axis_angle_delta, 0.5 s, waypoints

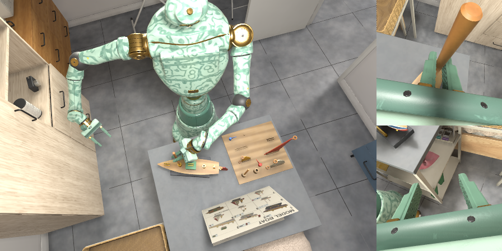R 354 -534 192, 55 56 -62, 71 -70 0, 62. L 517 -122 276, 19 -75 -63, -97 -25 0, 11. Base. Camera 803 7 1414, -37 -4 -93, 7 100 -7

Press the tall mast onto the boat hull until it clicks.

right position: 0.0 0.0 0.0; rotation: -0.99 0.02 -0.17 0.1
left position: 0.0 0.1 -0.9; rotation: -0.11 -0.98 0.18 0.1; gripper: 0.0
base: 0.0 0.0 0.0
